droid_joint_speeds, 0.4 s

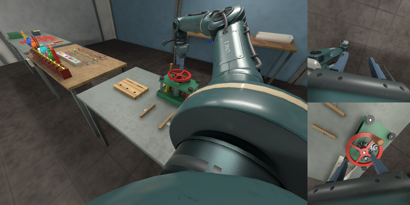R joints -41 118 11 46 121 -84 -77, 383 -698 1081, -9 -9 -99, 70 -72 0, 70. L joints 86 88 -56 124 107 -115 -49, 299 382 1148, 0 1 -100, 100 2 0, 60. Torso joints 444. Base. Head -52 41. Camera 82 -65 1380, 47 -59 -66, -78 -62 0

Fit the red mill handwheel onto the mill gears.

[1.17, -0.32, -0.35, 1.23, -0.62, -0.21, 0.87, 0.36, 0.00, 0.00, 0.00, 0.00, 0.00, 0.00, 0.00, 0.45, 0.000, 0.000, 0.000, 0.000, 0.00, 0.00]
